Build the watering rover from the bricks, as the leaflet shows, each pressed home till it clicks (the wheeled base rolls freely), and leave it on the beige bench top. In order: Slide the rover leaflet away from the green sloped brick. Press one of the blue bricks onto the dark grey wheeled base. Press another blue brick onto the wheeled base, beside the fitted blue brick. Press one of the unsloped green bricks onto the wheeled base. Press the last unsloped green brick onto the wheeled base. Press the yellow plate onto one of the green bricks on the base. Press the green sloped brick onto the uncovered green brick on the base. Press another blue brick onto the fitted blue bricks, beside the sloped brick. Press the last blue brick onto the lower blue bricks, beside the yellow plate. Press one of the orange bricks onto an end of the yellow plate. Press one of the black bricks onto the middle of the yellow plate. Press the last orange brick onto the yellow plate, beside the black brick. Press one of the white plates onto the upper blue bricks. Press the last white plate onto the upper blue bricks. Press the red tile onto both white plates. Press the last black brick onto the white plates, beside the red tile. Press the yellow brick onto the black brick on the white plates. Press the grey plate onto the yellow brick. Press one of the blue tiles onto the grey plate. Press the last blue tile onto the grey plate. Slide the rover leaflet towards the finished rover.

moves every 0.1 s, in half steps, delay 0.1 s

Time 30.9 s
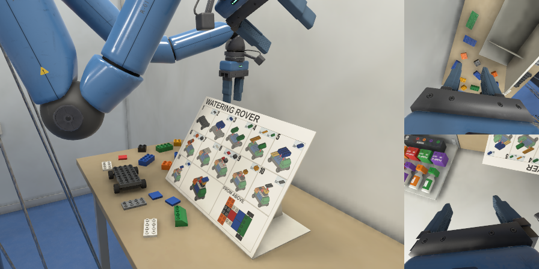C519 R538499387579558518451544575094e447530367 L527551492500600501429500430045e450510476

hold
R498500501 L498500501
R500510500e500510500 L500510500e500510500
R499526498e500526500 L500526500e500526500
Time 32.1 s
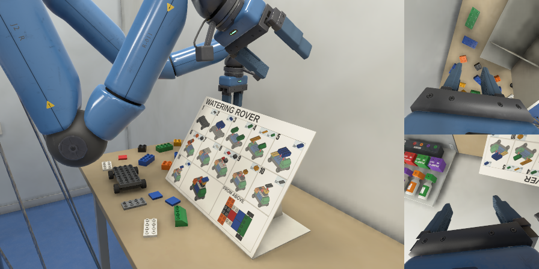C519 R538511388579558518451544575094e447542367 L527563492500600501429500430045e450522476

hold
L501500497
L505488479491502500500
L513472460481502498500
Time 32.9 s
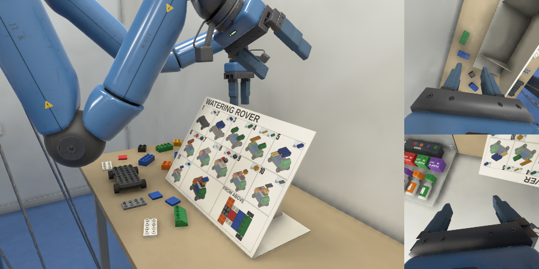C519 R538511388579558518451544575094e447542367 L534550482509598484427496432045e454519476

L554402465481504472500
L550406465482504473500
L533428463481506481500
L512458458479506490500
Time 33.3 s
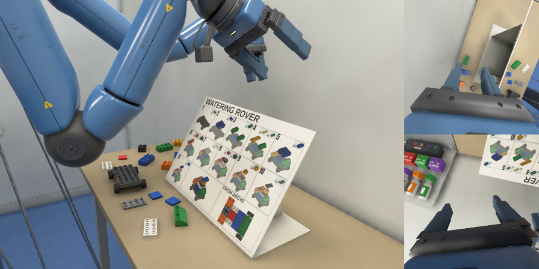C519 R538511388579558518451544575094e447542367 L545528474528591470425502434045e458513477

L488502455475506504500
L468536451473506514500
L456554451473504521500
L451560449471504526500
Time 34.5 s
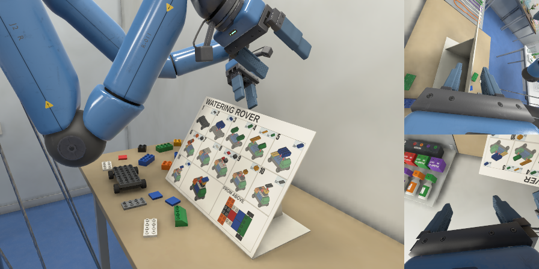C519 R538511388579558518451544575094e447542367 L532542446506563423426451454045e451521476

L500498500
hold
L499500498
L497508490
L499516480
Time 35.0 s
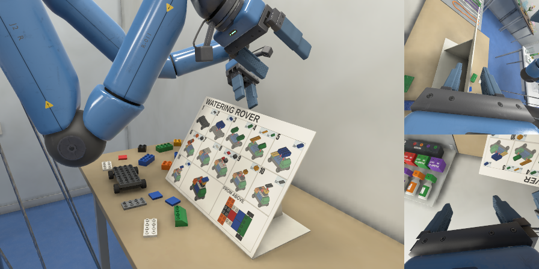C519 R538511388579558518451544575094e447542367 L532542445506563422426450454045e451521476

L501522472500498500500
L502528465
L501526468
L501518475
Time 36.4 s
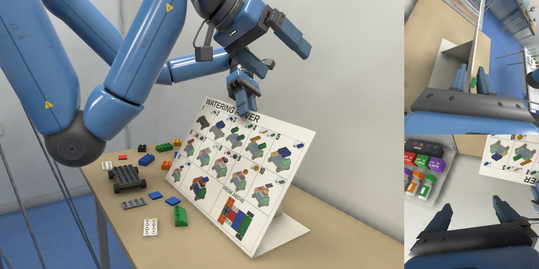C519 R538511388579558518451544575094e447542367 L532550436507563422427450454019e450523471

hold
hold
hold
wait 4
L501488497
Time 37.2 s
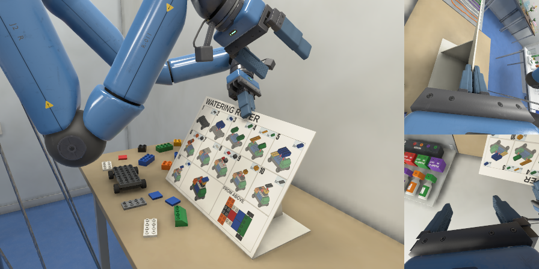C519 R538511388579558518451544575094e447542367 L532550436507563422427450454007e450523471

L503478492
L512480480
L520490465
L531496448
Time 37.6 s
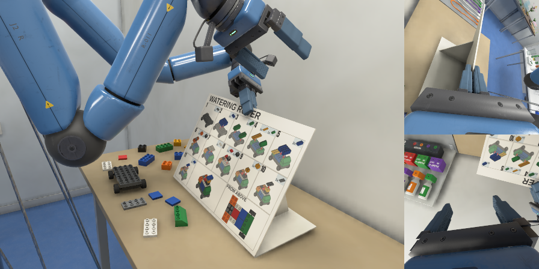C519 R538511388579558518451544575094e447542367 L533547434507563423427450454007e451522471

L540498434
L544496428500502500500
L542496429
L538496438
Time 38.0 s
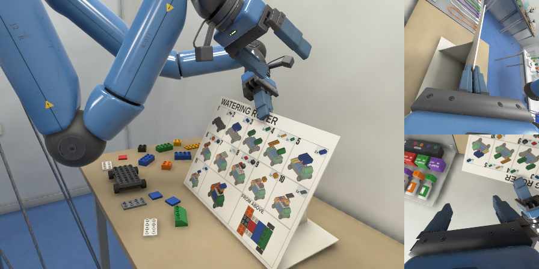C519 R538511388579558518451544575094e447542367 L542547420506563422426450455007e459514465

L531498450
L521502467
L513506477
L506512490
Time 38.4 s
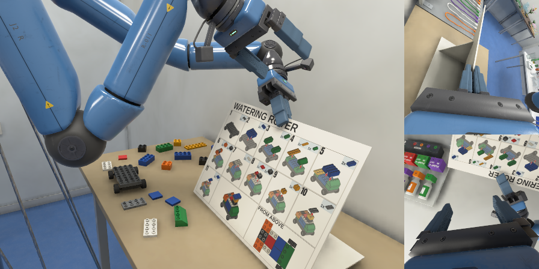C519 R538511387579558518451544575094e447542367 L549547409506563422426450455007e466504459

L501514497
L500510500
hold
hold
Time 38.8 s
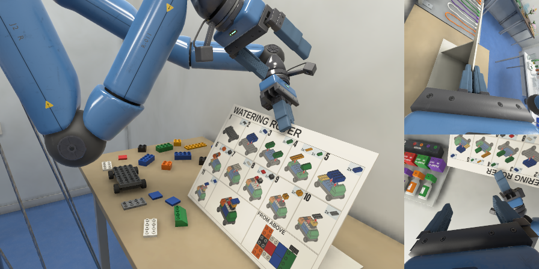C519 R538511388579558518451544575094e447542367 L550549407506562422426450455007e467502458

hold
hold
L500500500500500500517
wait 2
L499498498
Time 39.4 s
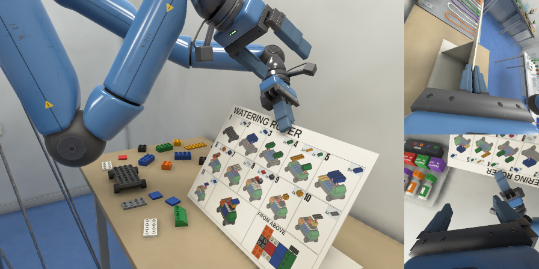C519 R538511388579558518451544575094e447542367 L550550407506562422426450455007e468501458

hold
hold
L499498503500500500514
L499492512
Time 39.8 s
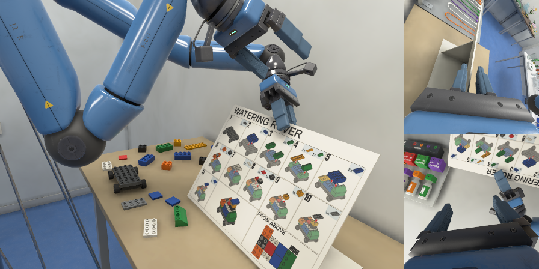C519 R538511388579558518451544575094e447542367 L550549407506562422426450455024e468501458

L498484522
L496476531
L495470539
L497472533
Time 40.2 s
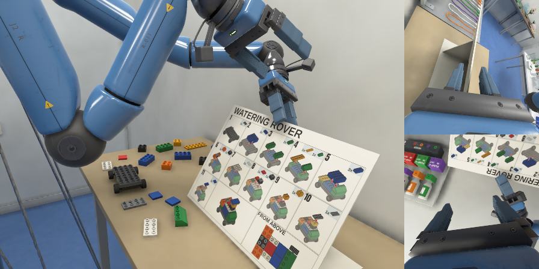C519 R538511388579558518451544575094e447542367 L550546411506562422426450454038e466503460

L497480524500500500540
L493492517502500499540
L489504513504498500540
L480512517507496501540
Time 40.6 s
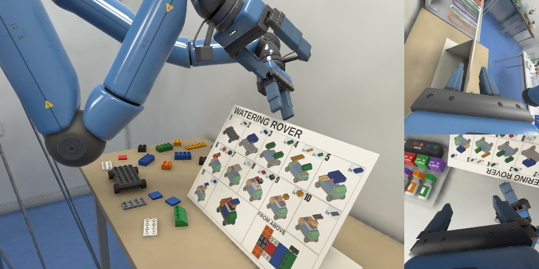C519 R538511388579558518451544575094e447542367 L549542418506563423426451454038e465506463

L473516525512496501537
L465522536514494502500
L456524545517494502500
L445528555520492503500
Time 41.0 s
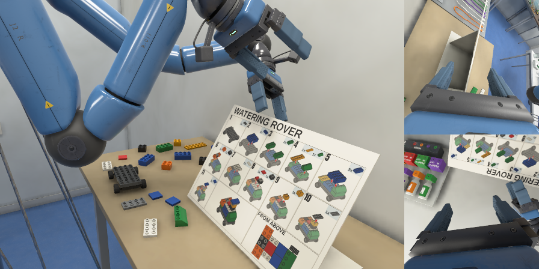C519 R538511388579558518451544575094e447542367 L543546423509569428428454447080e458515464

L439530561522490502500
L442530566524490499500
L447528572526490493500
L451526575528488492500
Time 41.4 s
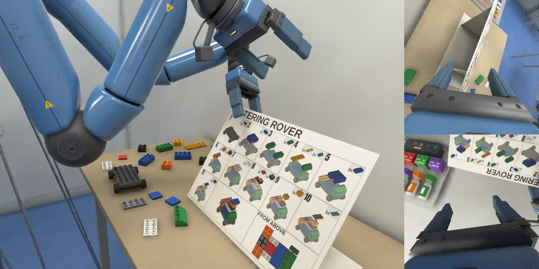C519 R538511388579558518451544575094e447542367 L531552437513580442433464435080e446527467

L453524578528488492500
L452520581525488492500
L450518582525486492500
L445518585527486495500
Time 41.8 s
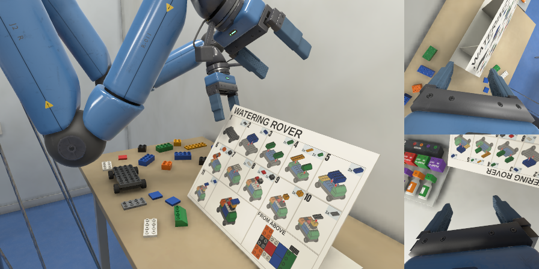C519 R538511388579558518451544575094e447542367 L520557454524589460438482423080e432536469

L439520586528486497500
L424530584527484504500
L407544582524484512500
L389554578521484518500
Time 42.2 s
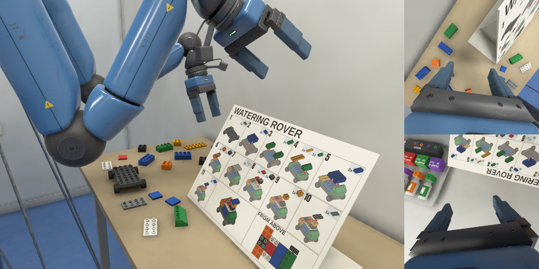C519 R538511388579558518451544575094e447542367 L505562473529594482448500415080e418542469

L378560572520486526500
L375562563516488528500
L378564552512488528500
L390564532504490525500
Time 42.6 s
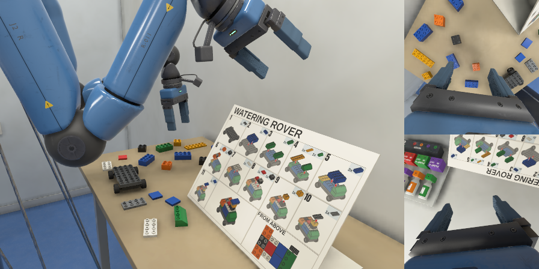C519 R538511388579558518451544575094e447542367 L479575489514599499457505410080e400546467

L409560516498492519500
L436556511498494510500
L458552510500496504500
L472544510501496502500
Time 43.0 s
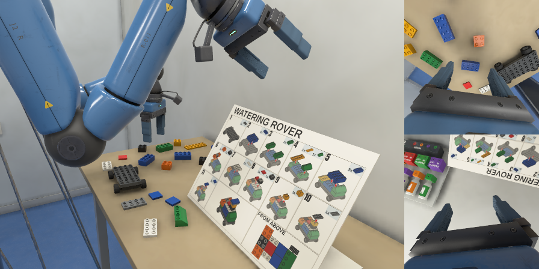C519 R538511388579558518451544575094e447542367 L459588494501600500463500407080e387546463

L480536508
L485530506500498500500
L490524503
L496518500
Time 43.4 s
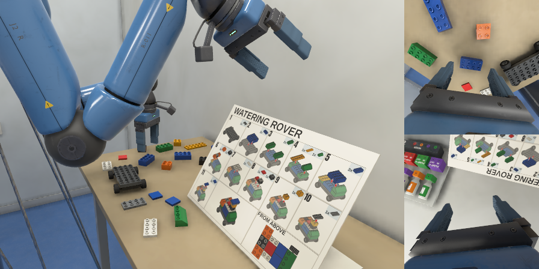C519 R538511388579558518451544575094e447542367 L454597496500600500465500406080e383546461

L500510500
L500504500
hold
hold
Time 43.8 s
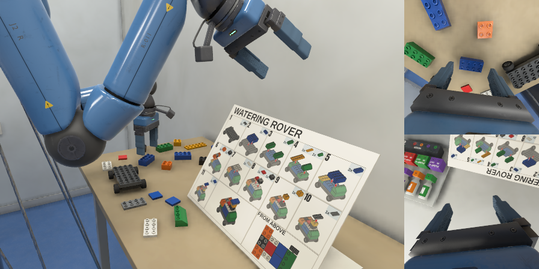C519 R538511388579558518451544575094e447542367 L453599496500600500465500406080e382546460

hold
L496530502500498500500
L493558504
L495550503499498498500
L498530501
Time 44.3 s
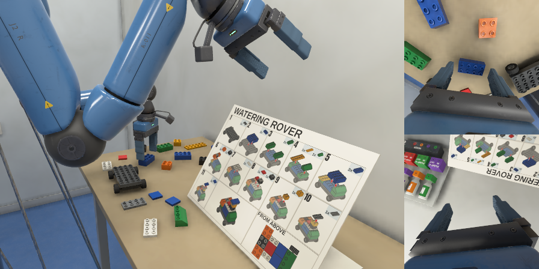C519 R538511388579558518451544575094e447542367 L453606497500600500466500406080e382546460

L500514500
hold
hold
L500498500500500500460
L500498500500500500460
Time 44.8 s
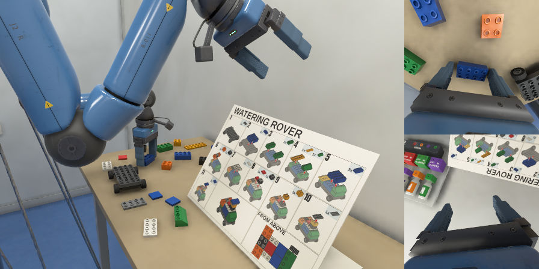C519 R538511388579558518451544575094e447542367 L453610497500600500466500406080e382546460

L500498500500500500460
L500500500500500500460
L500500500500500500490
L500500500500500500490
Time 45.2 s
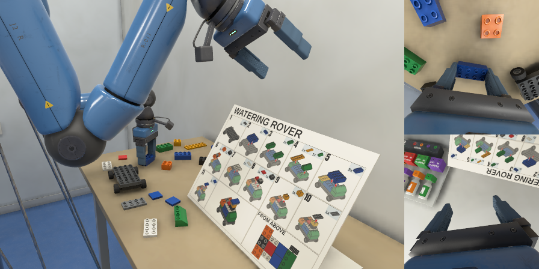C519 R538511388579558518451544575094e447542367 L453610497500600500466500406062e382546460

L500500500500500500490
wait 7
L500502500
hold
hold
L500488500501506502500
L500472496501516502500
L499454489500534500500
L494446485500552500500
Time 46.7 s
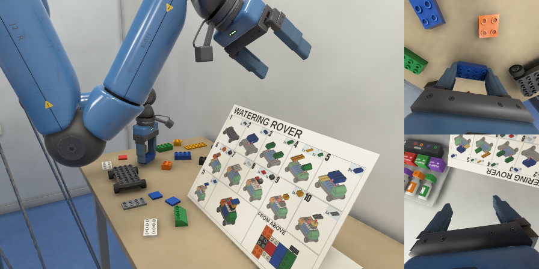C519 R538511388579558518451544575094e447542367 L453607497500600500461500408062e382546460

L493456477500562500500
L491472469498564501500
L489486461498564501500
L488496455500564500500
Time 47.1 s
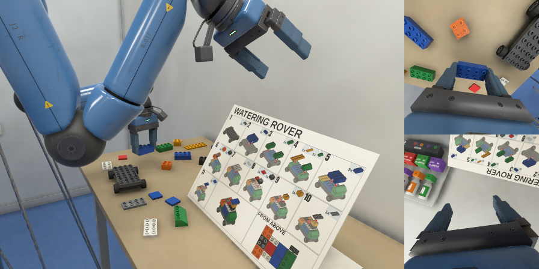C519 R538511388579558518451544575094e447542367 L451598491500600500425500434063e379546459

L486500447500564500500
L484500439498562501500
L483500437498562501500
L483500437498564501500
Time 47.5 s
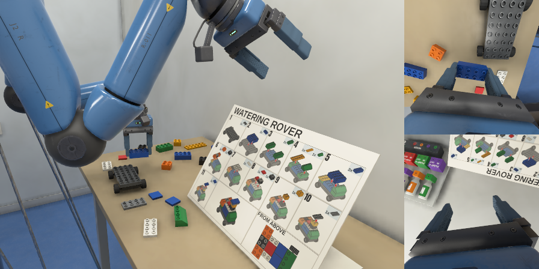C519 R538511388579558518451544575094e447542367 L448597480499600500403499478062e371545459

L483500441499564498500
L486500447499562498500
L489500452498562501500
L489500456498564501500
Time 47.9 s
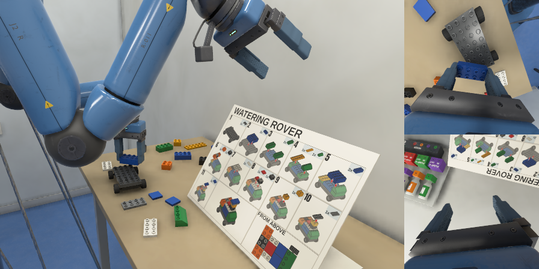C519 R538511388579558518451544575094e447542367 L445597466500600501404500527062e365543463

L490500463498564501500
L491500469500562500500
L493500474500560500500
L494500480498558501500
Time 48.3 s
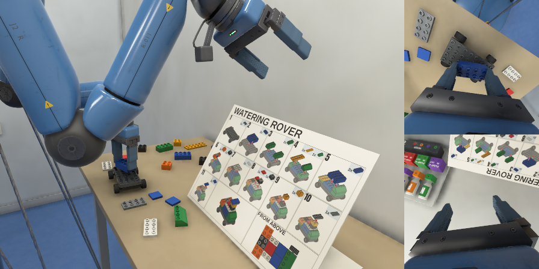C519 R538511388579558518451544575094e447542367 L442597458500600501428499569062e363543467

L497500486498544501500
L498502492500530500500
L498506496500516500500
L499510498
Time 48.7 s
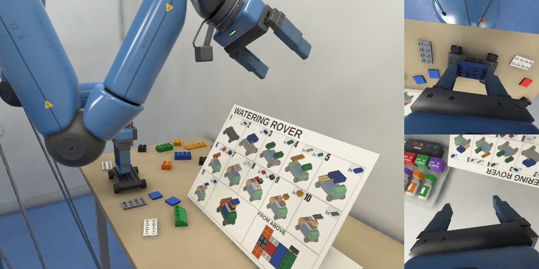C519 R538511388579558518451544575094e447542367 L442598454500600500456500590062e363543468

hold
hold
hold
L494504501
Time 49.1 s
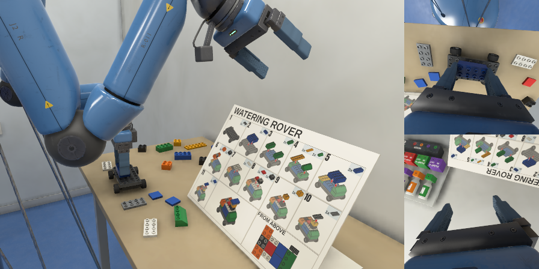C519 R538511388579558518451544575094e447542367 L441599454499600500458500591062e363543468

L489508501500498500500
L491508500
L496508500
L498508501
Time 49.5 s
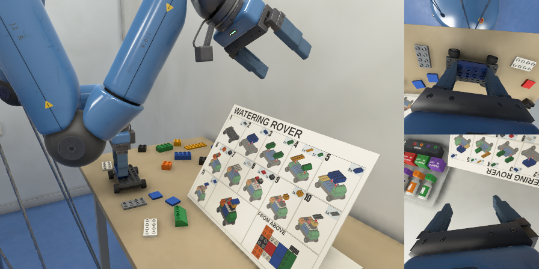C519 R538511388579558518451544575094e447542367 L440600454500600500457500591062e362542469

L498510501
hold
hold
hold
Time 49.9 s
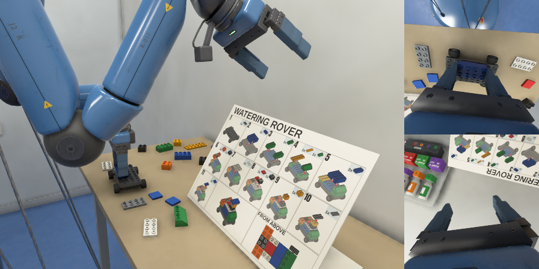C519 R538511387579558518451544575094e447542367 L440600454500600500457500591062e362542469

L498508501
L498506501
L498504501
L498502501
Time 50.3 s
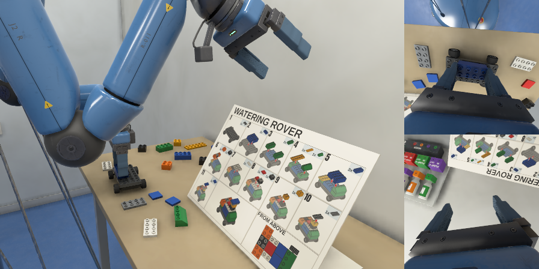C519 R538511388579558518451544575094e447542367 L440600454500600500457500591062e362542469

hold
hold
hold
hold
L498502501499498498500
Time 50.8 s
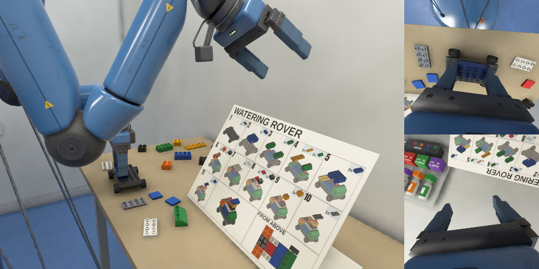C519 R538511388579558518451544575094e447542367 L440600455500600500457500591062e362542469

L498504501
L498506501
L497508499
hold
